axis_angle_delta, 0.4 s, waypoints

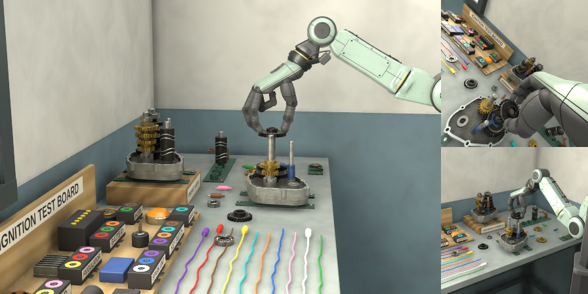R 446 448 186, 1 0 -100, 47 88 0, 47, tips 19 23 148, 31 88 149, 8 92 150, -14 51 67. Base. Camera -805 1357 457, 84 -51 -21, -52 -85 0

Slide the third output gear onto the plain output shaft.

position: -0.1 0.0 -5.1; gripper: 3.3; thumb: 0.5 4.5 -1.6; index: -0.2 -2.0 -0.5; middle: 0.0 -2.4 -0.8; ring: 0.0 0.0 0.0
